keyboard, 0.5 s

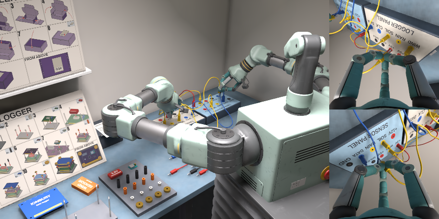R 271 783 1600, -63 77 13, -75 -64 15, 4, tips 0 -6 144, 12 4 145, -11 3 145. L 33 782 1406, 19 72 67, -9 69 -72, 5, tips 0 8 143, 11 -5 144, -11 -3 144. Base. Camera 910, 0 49 87, 100 0 0

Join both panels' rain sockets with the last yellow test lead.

R> a3 f10 w2 x4 L> a1 f10 w2 x5 index 0 0 -1
